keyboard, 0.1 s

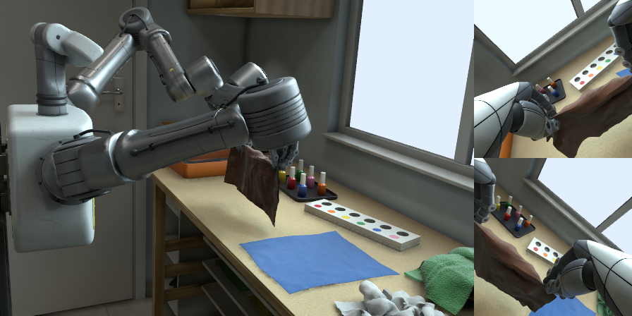R 117 328 1233, 0 100 0, 85 0 52, 0, tips 18 48 135, 26 58 136, 7 56 135, -11 51 132. L 18 329 1392, 1 100 0, -85 1 -53, 0, tips 20 -56 132, 24 -71 134, 6 -63 136, -11 -64 132. Base. Camera 517, 1 25 97, 100 -5 0

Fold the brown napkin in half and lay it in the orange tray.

R> d6 r5 s2 q2 L> r4 s6 q2
